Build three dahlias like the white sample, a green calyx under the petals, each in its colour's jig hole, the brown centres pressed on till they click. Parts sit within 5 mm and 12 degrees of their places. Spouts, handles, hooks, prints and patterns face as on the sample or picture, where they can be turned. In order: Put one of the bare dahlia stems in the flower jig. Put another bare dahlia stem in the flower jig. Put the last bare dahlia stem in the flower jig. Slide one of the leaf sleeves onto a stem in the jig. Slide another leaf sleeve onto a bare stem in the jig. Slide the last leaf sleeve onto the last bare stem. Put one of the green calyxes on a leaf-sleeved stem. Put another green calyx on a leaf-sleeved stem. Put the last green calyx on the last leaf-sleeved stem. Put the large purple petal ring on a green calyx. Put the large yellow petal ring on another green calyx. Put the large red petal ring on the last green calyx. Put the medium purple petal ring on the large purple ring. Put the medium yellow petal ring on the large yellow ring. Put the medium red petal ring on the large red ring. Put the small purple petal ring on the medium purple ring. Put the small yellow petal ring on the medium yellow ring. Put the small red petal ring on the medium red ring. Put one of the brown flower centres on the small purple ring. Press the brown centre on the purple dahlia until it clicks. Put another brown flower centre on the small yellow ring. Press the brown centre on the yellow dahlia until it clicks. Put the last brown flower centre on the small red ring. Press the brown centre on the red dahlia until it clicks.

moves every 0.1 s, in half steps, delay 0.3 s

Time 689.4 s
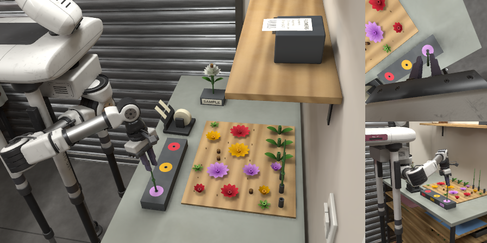C536 R450703466517598488441500419019e354665449

R576450498e583442480
R605476498501500501500e604450475
R613490497501500501500
R616496497501500501500
R616498497
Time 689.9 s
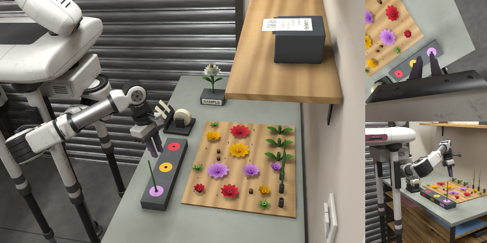C536 R463689465516598488442500419030e369653446

R616498497501500501500
R616498497
R617498496
R617500496500500500500
R617500496
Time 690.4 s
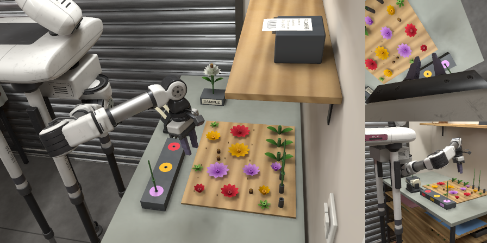C536 R492688465514598490441500419030e399647443

R616498497501500501500
R616498497
R617500496
R619500497500498500500
R619500497
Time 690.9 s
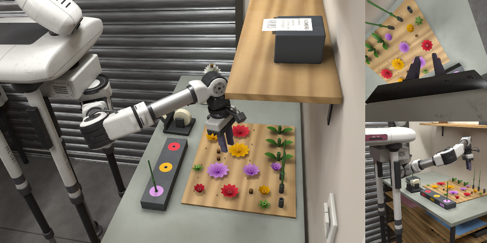C536 R521687464513599491441500419030e427647449

R617500496500500500500
R616502495500500500500
R605516495500500500500
R586532497500500500500
R552540497
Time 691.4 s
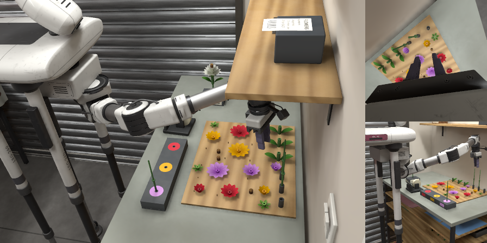C536 R550686463512599492442501419030e455650466

R523536497
R504524496
hold
hold
hold
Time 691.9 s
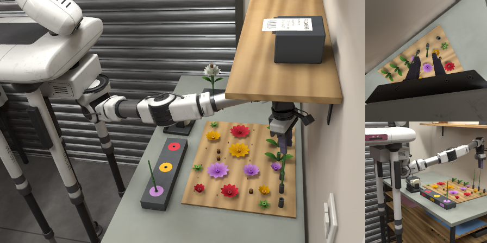C536 R562693462512599493442501419030e468655477

hold
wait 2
R500512500500498500500
R500524500
R500544500
R500554500499500501495
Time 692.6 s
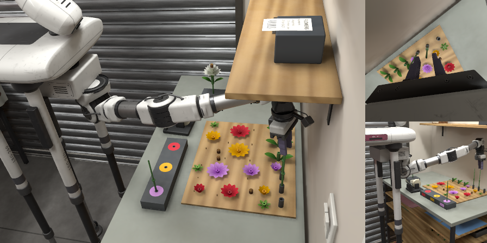C536 R562694462512599492442501418030e467655477

R499550499
R500534500500500500500
R500516500
R500504500500500500495
R500500500
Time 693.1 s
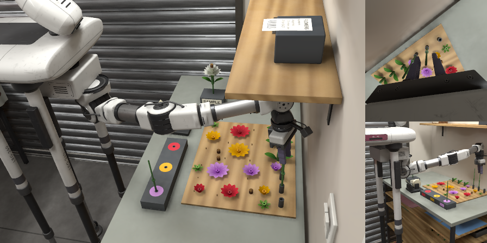C536 R562705462512599492442500418025e466660473

R500500500500500500495
hold
R500500500500500500495
hold
R500500500500500500497
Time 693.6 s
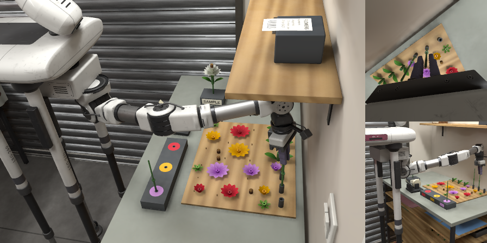C536 R562706462512599492442500418015e466661473

hold
R500500500500500500497
hold
hold
R500500500500500500505
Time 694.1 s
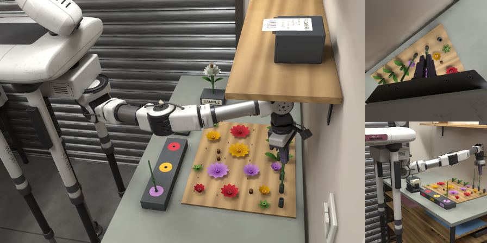C536 R562706462512599492442500418004e466661473

hold
hold
hold
hold
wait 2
R500488500
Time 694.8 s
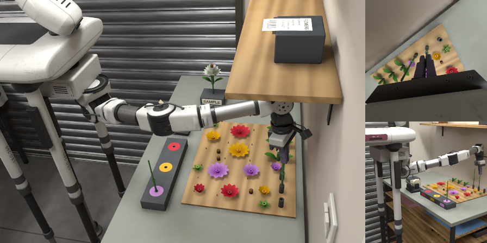C536 R562706462512599492442500418004e466661473

R501472499
R500452500
R500438500
R496432502
R485434505500504500500
R456452514500512500500
R427470521500522500500
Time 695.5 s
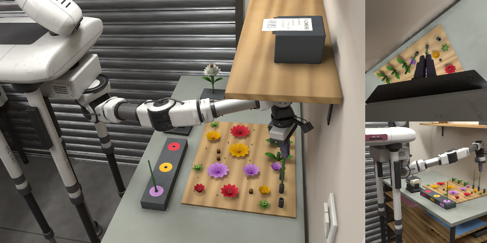C536 R562695462512599492442500418004e467655477

R403488526500528500500
R392496532501530501500
R388500534501530501500
R388500534501532501500
R388500534501532501500
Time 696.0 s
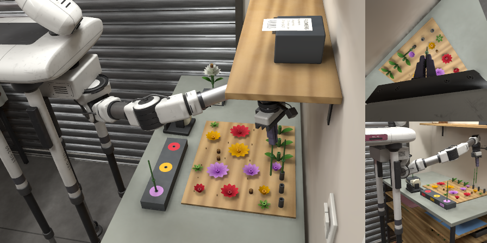C536 R547687467511599489431500428004e450648462

R389500535501532501500
R389500535501532501500
R390502534501532501500
R390500534503532503500e430504472
R389500535503530503500e433510475
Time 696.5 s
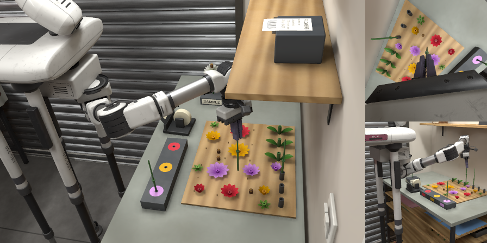C536 R519686476508599487414500449004e429642452

R390500534501530501500e430502480
R388500534500532500500e425488489
R388498534501532501500e422482495
R389500535501532501500
R390500534501532501500
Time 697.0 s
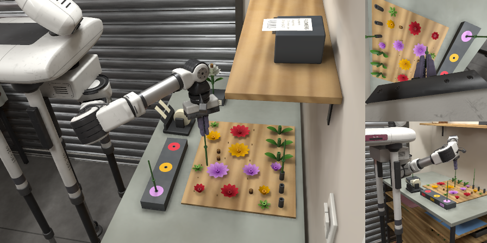C536 R492687485504599486404500473004e410641447

R392504535501532501500e440518490
R404516530501528501500e452530487
R424532524501522501500
R454538514501514501500
R479532508
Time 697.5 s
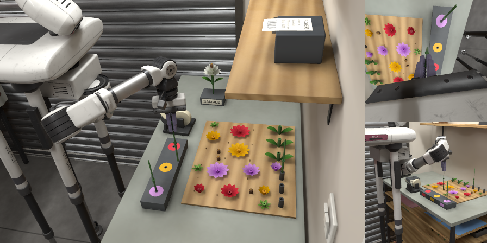C536 R465687494501599486400501500004e393642446

R494520503
hold
hold
hold
hold
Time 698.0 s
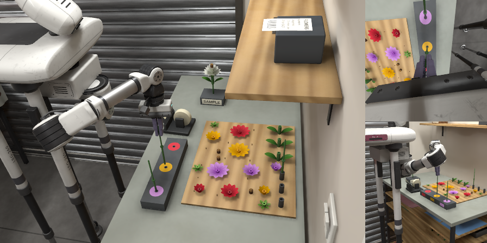C536 R457694496499599486400500509004e389644445

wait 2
R500502500
R500506503
R500510503
R501510501
R500510500
R500510500
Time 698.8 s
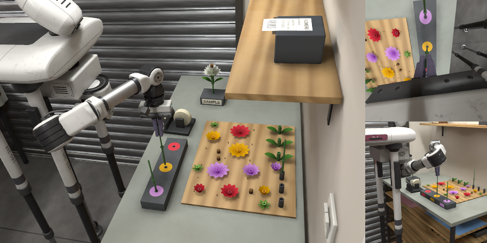C536 R457695497499599486400500508004e390644445

R500512500
R500512500
R500512500
R500510500
R500510500
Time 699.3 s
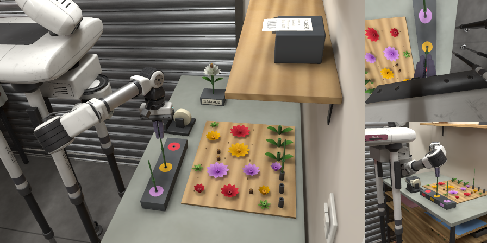C536 R457698497499599486400500508004e390645444

R500510500
R500512500
R500512500
R500512500
R499510501
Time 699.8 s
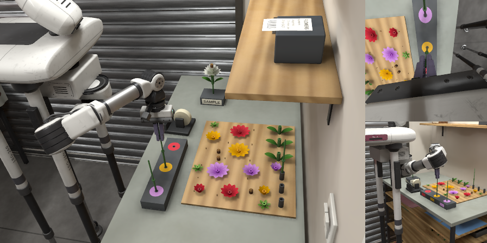C536 R457700497499599486400500508004e390646444

R499510501
R500510500
R500512500
R500512500
R500510500
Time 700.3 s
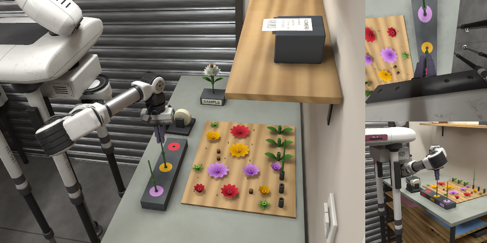C536 R457703497499599486400500509004e390647444

R500508500
R500506500500500500515
hold
hold
R500500500
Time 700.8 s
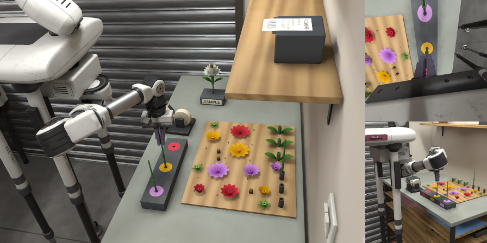C536 R457706497499599486400500508004e391648443

hold
hold
hold
hold
hold
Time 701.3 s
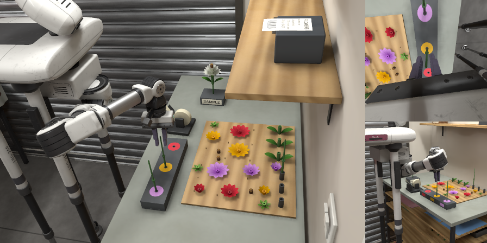C536 R457706497499599486400500509019e391648443

R500488500
R500472500
R501444499
R507424498500498500511
R537428494500490500500
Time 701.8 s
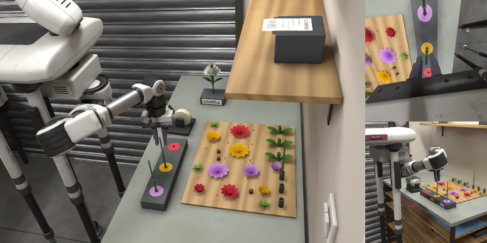C536 R457704497499599486400500509019e391647444

R572448488500478500500
R600472485500470500500
R611488482500468500500
R614496482500466500500
R614498482500466500500
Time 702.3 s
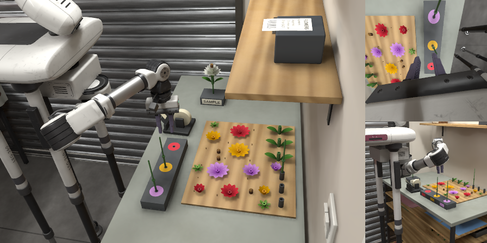C536 R469689495500599487400500496030e400644445

R616498483500466500500
R616498483501466499500
R616498483501464499500
R614498482501464499500
R614498482500466500500
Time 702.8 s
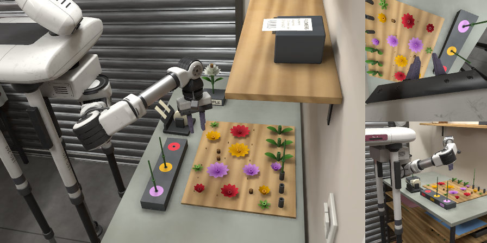C536 R497688490503599488406499467030e421647447

R616500480499466499500
R617498482500466497500
R616498483501464499500
R616498483501464499500
R617498482500466497500
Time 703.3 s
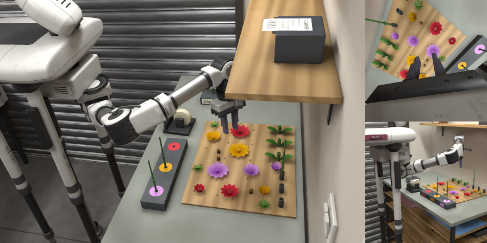C536 R526687485506599491420499441030e442650455

R617498482500466497500
R614502482499466499500
R600516485499470499500
R583532488499476499500
R551538490499484499500
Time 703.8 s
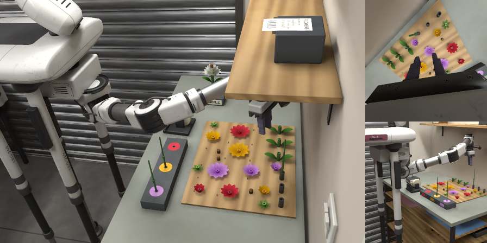C536 R554686480508599494441500419030e463653473

R524532495
R507520496
hold
hold
hold
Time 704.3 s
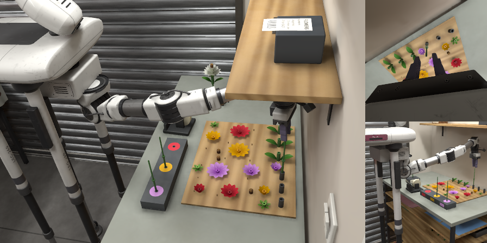C536 R566693478509599495451500413030e473657484

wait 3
R500510500
R500524500500498500500
R500544500
R500554500500500500495
R500550500
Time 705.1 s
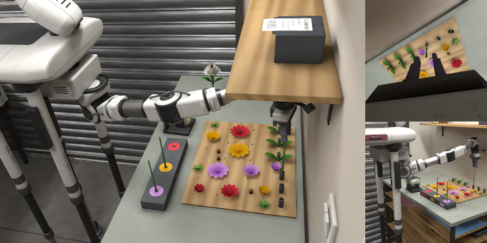C536 R566695478510599495451500413030e472658483

R500534500
R500518500
hold
R500500500500500500495
hold
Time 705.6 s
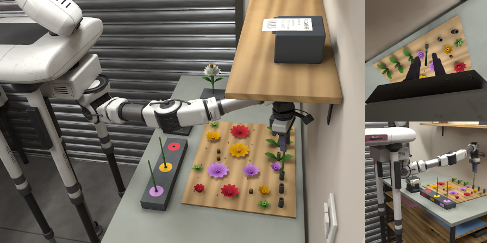C536 R566705478510599495451500413025e471663480

R500500500500500500495
hold
R500500500500500500495
hold
R500500500500500500497
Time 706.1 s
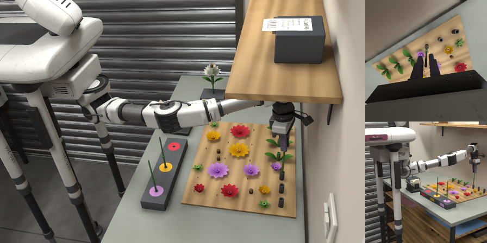C536 R566706478510599495451500413015e471663480

hold
R500500500500500500497
hold
hold
R500500500500500500505
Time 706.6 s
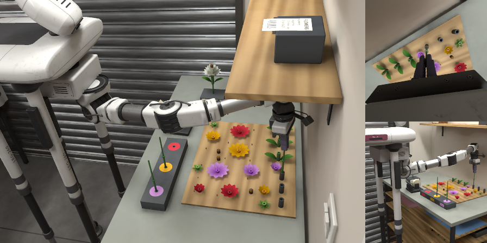C536 R566706478510599495451500413005e471663480

hold
hold
hold
hold
hold
R500486500
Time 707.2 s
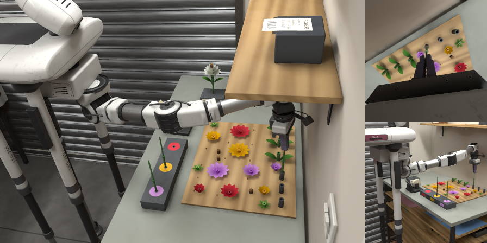C536 R566706478510599495451500413004e471663480

R500472500
R500450500
R500438500
R494430503
R485434507500502500500
R459452519500506500500
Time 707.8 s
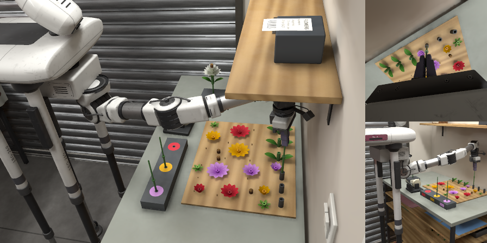C536 R566697478510599495451500413004e472659483

R431474531500510500500
R408490539500512500500
R398496546501514501500
R394500550501516501500
R394502550501516501500
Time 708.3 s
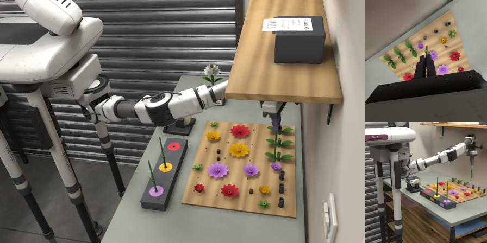C536 R554687484510599493446500416004e462652472

R392502549501516501500
R392500549503516503500
R394498550501516501500
R394500550501516501500
R394500550501516501500
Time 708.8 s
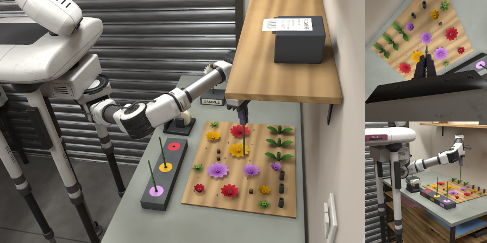C536 R528687497509599493435500424004e446650458

R394500550501516501500
R395500549501516501500
R395500549501516501500
R395500549501516501500
R394500550501514501500
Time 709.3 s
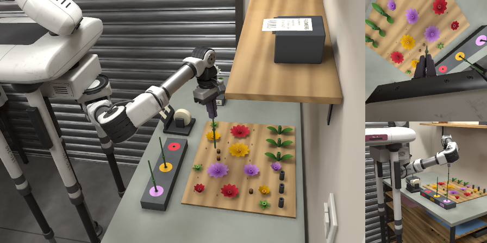C536 R502687509508599492426500433004e433646452

R394500550500514503500
R395502549500516503500
R408514544501514501500
R423530537501512501500
R450536524501508501500
